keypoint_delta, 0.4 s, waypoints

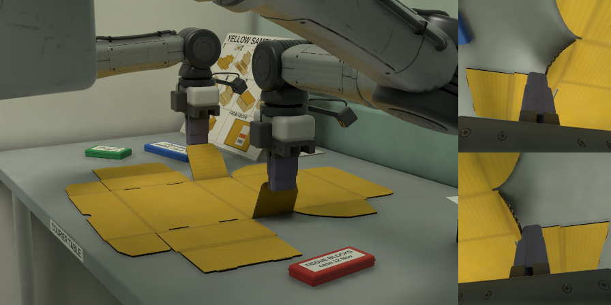R 80 267 959, 0 100 -1, 43 -1 -90, 0. L -61 264 1255, -1 100 1, 43 1 -90, 0. Base. Camera 336, 0 23 97, 100 0 0

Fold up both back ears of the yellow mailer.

R474505550500500502500500502 L525508446501499497501500497 B500500500
